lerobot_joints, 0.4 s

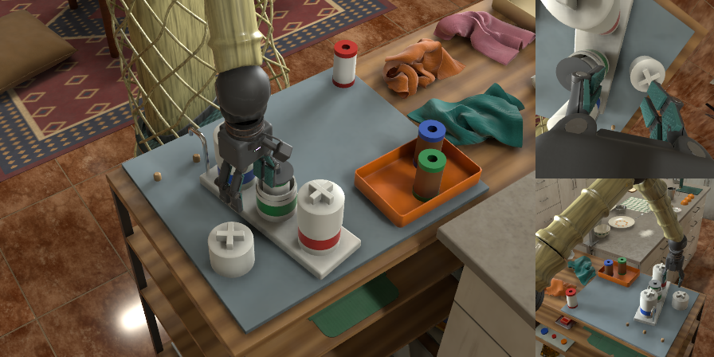R joints 124 27 -22 88 7 -33 -30, 685 -653 971, -1 1 -100, -16 -99 0, 70. Torso joints 817. Camera 1242 -1319 1940, -41 53 -74, 81 59 -2
{"j1.pos": 124.1, "j2.pos": 27.4, "j3.pos": -21.6, "j4.pos": 88.1, "j5.pos": 6.6, "j6.pos": -32.6, "j7.pos": -30.4, "grip.pos": 62, "t1.pos": 816.6}

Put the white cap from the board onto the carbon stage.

{"j1.pos": 120.3, "j2.pos": 31.4, "j3.pos": -21.5, "j4.pos": 81.6, "j5.pos": 6.9, "j6.pos": -34.5, "j7.pos": -33.6, "grip.pos": 62, "t1.pos": 816.4}
